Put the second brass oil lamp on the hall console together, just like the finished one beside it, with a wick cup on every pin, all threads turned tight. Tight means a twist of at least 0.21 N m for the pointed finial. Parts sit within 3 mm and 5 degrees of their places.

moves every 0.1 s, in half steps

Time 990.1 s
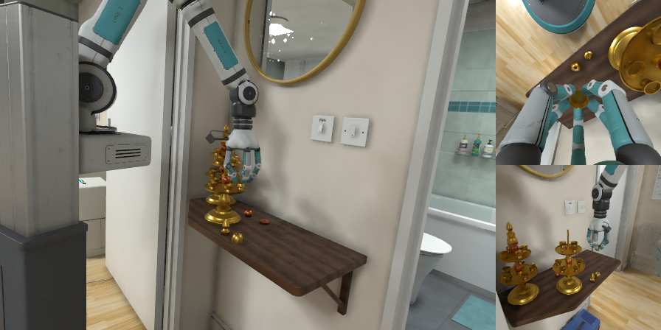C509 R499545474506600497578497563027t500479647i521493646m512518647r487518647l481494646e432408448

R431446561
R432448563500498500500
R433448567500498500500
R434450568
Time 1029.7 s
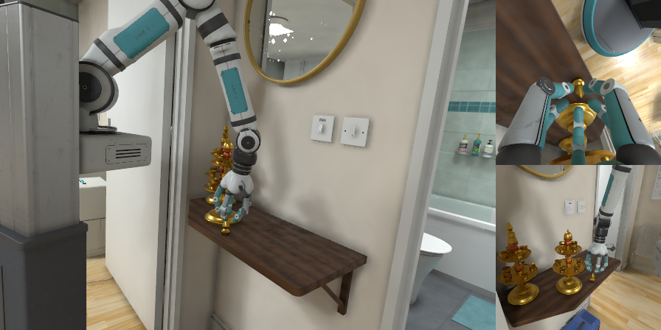C509 R494577477484598515428479566035t500474647i524492646m515521647r485521646l476492647e461425454

R497498499
hold
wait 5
R498498501
hold
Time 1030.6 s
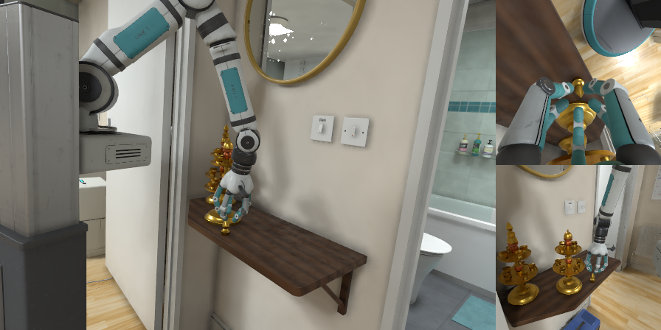C509 R494577478485598515428479566035t500474647i524492646m515521647r485521646l476492647e460425454

hold
hold
R496516502
R492536506
R490548507
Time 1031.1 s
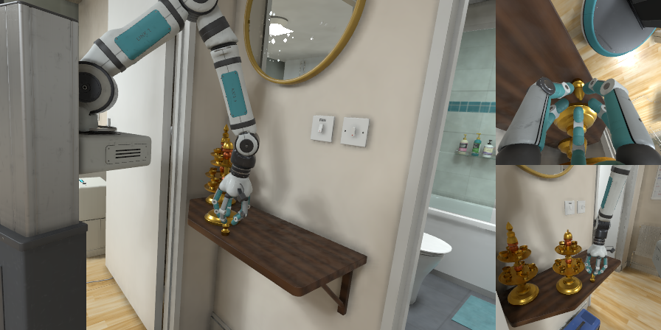C509 R493581478484598515428479566035t500474647i524492646m515521647r485521646l476492647e463428455

R492548506
R492542506
R493530503499500498500
R498518496493500494500
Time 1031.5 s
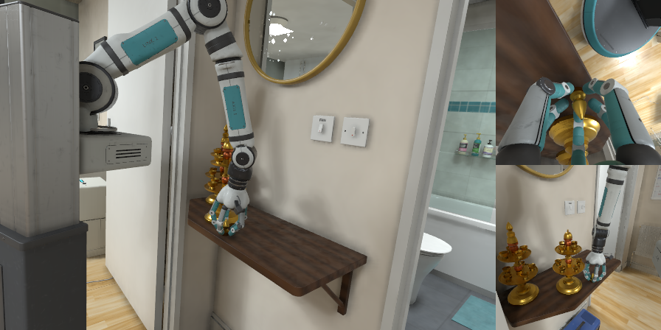C509 R492590480485598514428479567035t500474647i524492646m515521647r485521646l476492647e468434459

R504506494489500490500
R505502491487500486500
R507504490487500486500
R507504490487500486500
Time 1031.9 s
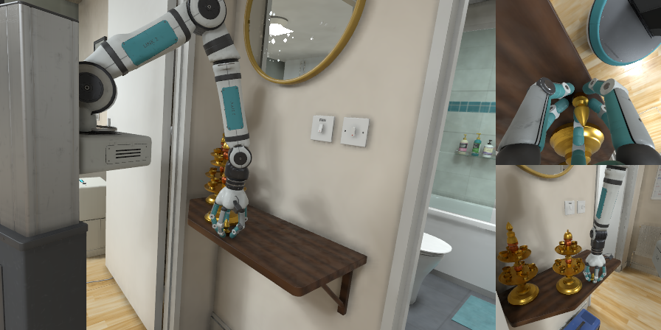C509 R493592478492599507427490568035t500475646i524492646m515521647r485521647l476492647e466433461

R506504493487500486500r500499500
R498502501t500498501
R492500508498500496500
R493500505
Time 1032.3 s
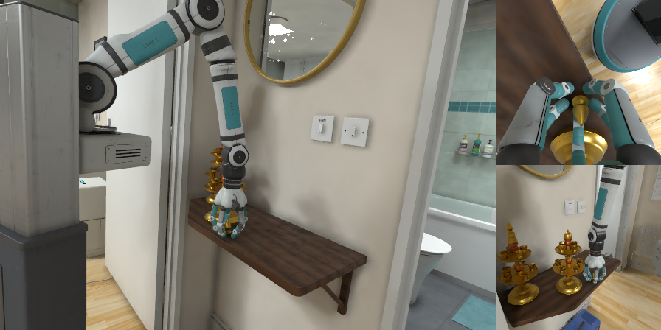C509 R494592478500600500427500568035t500474647i524492646m515520647r485520646l476492646e465433464

hold
hold
Rt500502500i499500500m499499500r501499500l501500500
Rt500505500i496501500m497496500r503496500l504501500
hold
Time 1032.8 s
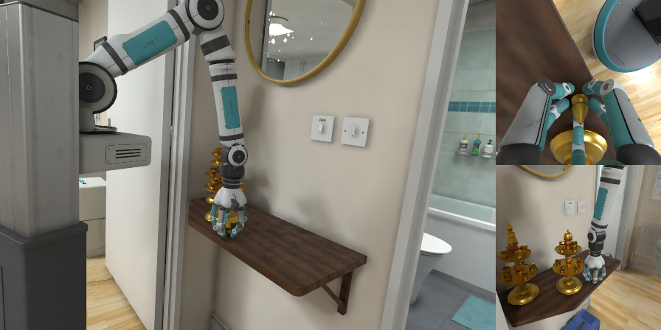C509 R494592478500600500427500568032t500475647i523493646m514519647r486520647l477493646e465433464

Rt500505500i496501500m497496500r503496500l504501500
Rt500505500i495501500m500501500r503496500l505501500
Rt500505500i496501500m501501500r503496500l504501500
Rt500505500i500501500r500499500l505502500
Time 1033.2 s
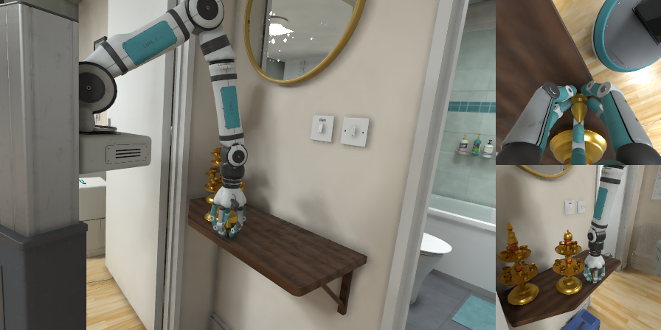C509 R494592478500600500427500568025t500482648i520494647m514519647r489516647l482494647e465433464

Rt500505497i493502496m495493496r504493496l506502496
Rt500512493i481506489m488484490r511484489l516505490
Rt500519487i472508481m482476482r517476480l525508481
Rt500520487i471508480m482477482r517475479l526509481
Ri472508481r517476480
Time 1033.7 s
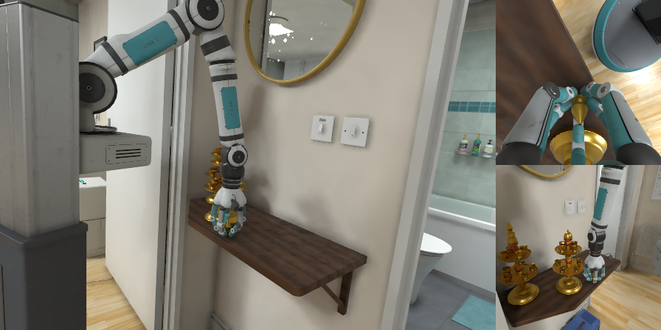C509 R494592478500600500427500568020t500484646i518495646m512516646r489515646l484494645e465433464

hold
Rt500518488m483478483l525510483
Ri472507481
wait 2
R500478496
R504454489500494500500
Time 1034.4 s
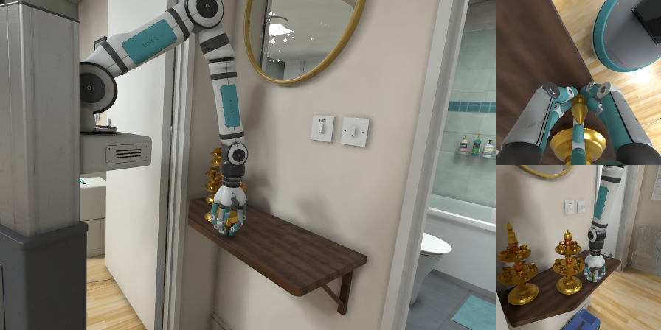C509 R494590478500600500426500568020t500483645i518495646m512516646r489515646l484494645e464432464

R506430484502482499500
R503416483502472499500
R502406490503466501500
R501404502501464502500
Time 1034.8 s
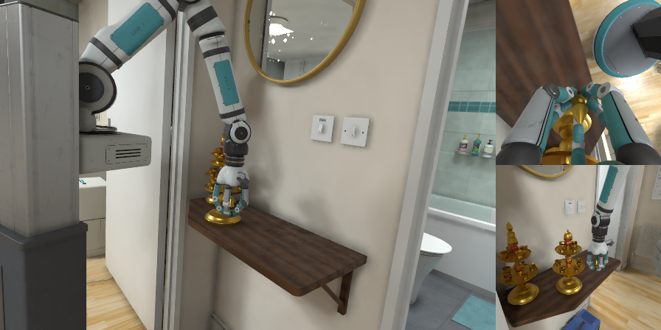C509 R495574475500600502415499553020t500483645i518495646m512516646r489515646l484494645e453420457

R501406513500462500500
R501406522500462500500i472506481l524511482
R500404529500464500500
R497404534500464500500
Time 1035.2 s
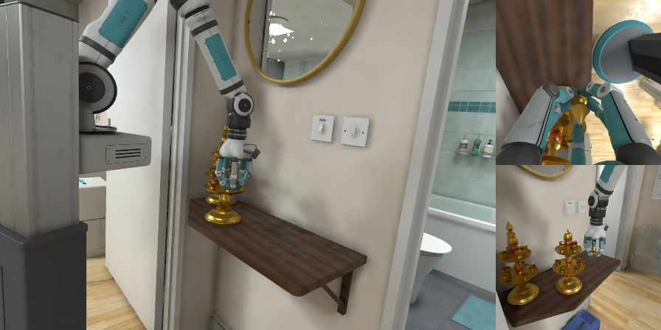C509 R495551481500600502403500525020t500483645i518495646m512516646r489515646l484494645e438411452

R497406538500462500500
R498408540500462500500
R496408545500464500500
R495410548500464500500
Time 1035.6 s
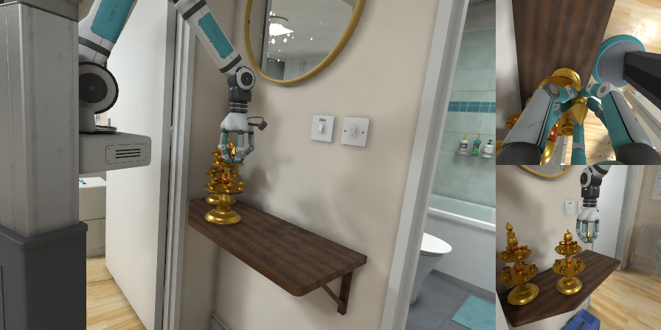C509 R494532490500600501400500497020t500484645i518495646m512516646r489515646l484494645e426406449

R493414553500464500500t500518489i472506481m482479483
R490420557500464500500
R485428561498464501500
R480438564498464501500
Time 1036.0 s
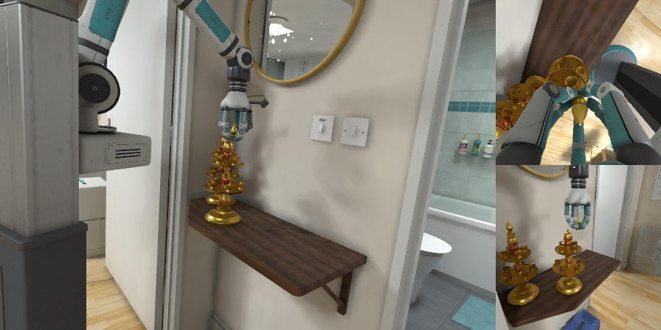C509 R492517501500600500404501474020t500483645i518494646m512516646r489515646l484494645e420405448

R476456561501468502500
R478476549501476502500
R484496533500484500500
R490508517500492500500
